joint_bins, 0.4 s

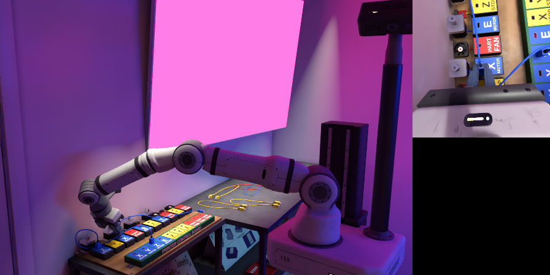R joints 60 73 44 -31 78 123, 306 -659 63, -54 -7 -84, -12 99 -1, 11. Torso joints 557. Base. Camera 1124 431 654, -76 -62 -18, -63 78 0

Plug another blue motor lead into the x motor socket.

128 134 123 128 127 128 0 128 128 128 128
